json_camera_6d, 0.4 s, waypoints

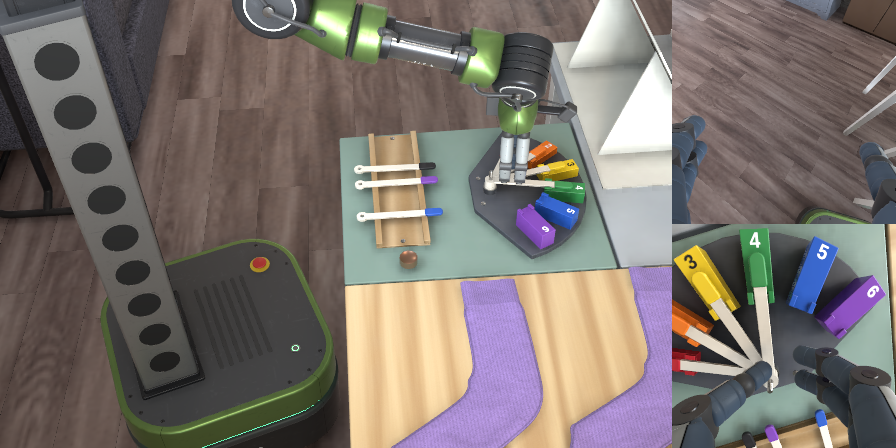R 278 -88 1357, 6 76 65, -18 65 -74, 18, tips 0 -19 145, 12 16 147, -12 16 147. L -185 -649 1765, 65 21 73, 51 59 -63, 126, tips 0 75 145, 12 -74 147, -12 -74 147. Base. Camera 1780, -7 -70 -71
{"right": {"position": [0.278, -0.088, 1.357], "rotation": [0.982, 0.068, -0.176, -0.177, 0.650, -0.739], "gripper": 0.018, "thumb": [0.000, -0.019, 0.145], "index": [0.012, 0.016, 0.147], "middle": [-0.012, 0.016, 0.147]}, "left": {"position": [-0.185, -0.649, 1.765], "rotation": [0.560, -0.781, -0.278, 0.510, 0.589, -0.627], "gripper": 0.126, "thumb": [0.000, 0.075, 0.145], "index": [0.012, -0.074, 0.147], "middle": [-0.012, -0.074, 0.147]}, "base": [0.000, 0.000, 0.000]}

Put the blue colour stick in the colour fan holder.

{"right": {"position": [0.105, -0.045, 1.359], "rotation": [0.997, -0.065, -0.038, 0.017, 0.686, -0.727], "gripper": 0.019, "thumb": [0.000, -0.019, 0.145], "index": [0.012, 0.017, 0.147], "middle": [-0.012, 0.017, 0.147]}, "left": {"position": [-0.186, -0.649, 1.765], "rotation": [0.559, -0.781, -0.277, 0.510, 0.588, -0.628], "gripper": 0.126, "thumb": [0.000, 0.075, 0.145], "index": [0.012, -0.074, 0.147], "middle": [-0.012, -0.074, 0.147]}, "base": [0.000, 0.000, 0.000]}
